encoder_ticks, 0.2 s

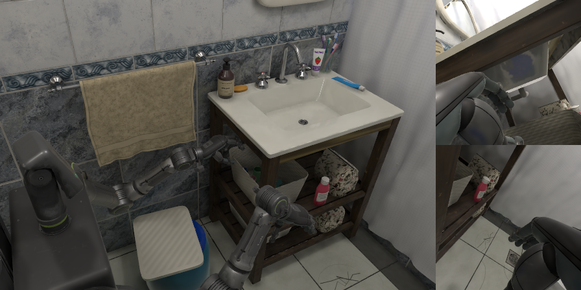R joints 51 -8 95 -12 -107 13, 734 -57 587, 0 0 -100, 100 0 0, 114, tips 18 -13 147, 25 124 148, 5 125 149, -15 125 145, -33 123 122. L joints 21 30 113 7 -44 36, 760 363 627, 79 -13 -60, -61 -17 -77, 52, tips 18 -21 148, 28 -91 149, 8 -91 149, -12 -48 79, -25 -46 71. Torso joints 300. Camera 120 -661 1558, 38 71 -59, 89 -46 2
2633,1954,3124,1915,829,2194,114,18,-13,147,25,124,148,5,125,149,-15,125,145,-33,123,122,2284,2386,3330,2127,1552,2462,52,18,-21,148,28,-91,149,8,-91,149,-12,-48,79,-25,-46,71,300

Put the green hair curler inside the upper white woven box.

2633,1954,3124,1914,829,2193,114,18,-13,147,25,124,148,5,125,149,-15,125,145,-33,123,122,2277,2390,3347,2132,1547,2463,52,18,-20,148,28,-90,149,8,-91,149,-12,-48,78,-25,-46,71,300
